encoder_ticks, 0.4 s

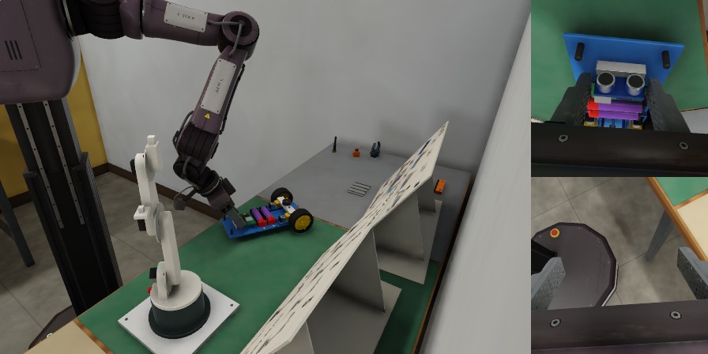R joints 62 63 -97 119 -40 4 -142, 321 -80 147, -9 64 -77, 99 15 0, 110. L joints 55 75 -109 111 -61 -52 -141, 249 457 46, 1 52 -86, -100 0 -1, 53. Torso joints 834. Base. Camera 966 249 546, -83 34 -45, 38 93 0
2751,2763,939,3405,1591,2096,428,110,2671,2903,809,3307,1353,1459,440,53,834,0,0,2048

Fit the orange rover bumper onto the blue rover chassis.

2794,2797,975,3470,1541,2110,485,110,2698,2971,843,3390,1308,1473,493,53,834,0,0,2048
